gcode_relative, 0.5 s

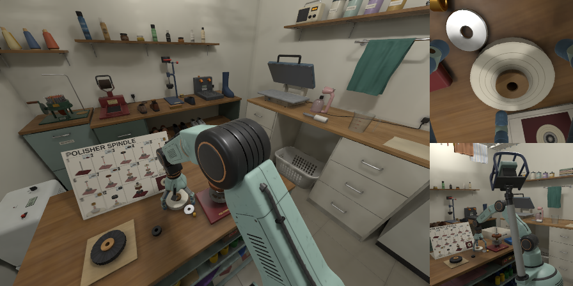R 503 82 37, -2 -1 -100, 78 62 -3, 125, tips 0 -70 147, 62 36 146, -61 36 146. Base. Camera 57 163 613, 72 -44 -54, -52 -85 0

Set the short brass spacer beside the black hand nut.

G91 G1 X-1.6 Y-3.7 Z69.4 A0.0 B-0.1 C-0.3 S128.9
M100 (thumb) 0.0 -4.0 0.0
M100 (index) 2.9 1.9 -0.3
M100 (middle) -4.3 2.0 -0.1
